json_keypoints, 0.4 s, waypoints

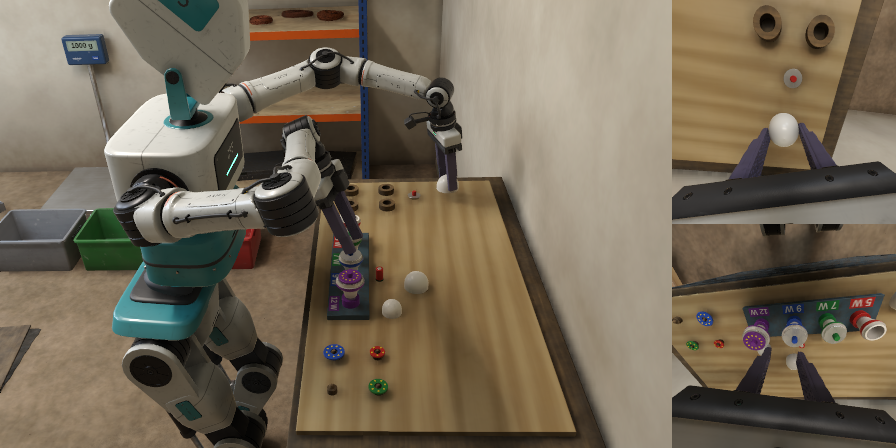R 407 -57 145, 38 -8 -92, 19 98 0, 47. L 633 364 67, 13 5 -99, -33 95 1, 53. Base. Camera 518 -1183 900, -11 84 -53, 99 10 -4
{"right": {"points": [362.1, -48.2, 256.2, 401.0, -90.1, 145.5, 413.5, -24.6, 145.2]}, "left": {"points": [617.2, 357.3, 186.1, 621.2, 398.2, 67.6, 645.0, 328.9, 67.1]}, "base": [0.0, 0.0, 0.000]}

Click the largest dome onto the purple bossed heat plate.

{"right": {"points": [391.5, -135.2, 257.4, 421.6, -173.5, 142.7, 429.7, -107.3, 142.2]}, "left": {"points": [560.0, 232.2, 224.6, 564.9, 268.4, 105.9, 585.7, 207.8, 105.6]}, "base": [-0.2, 0.0, 0.000]}
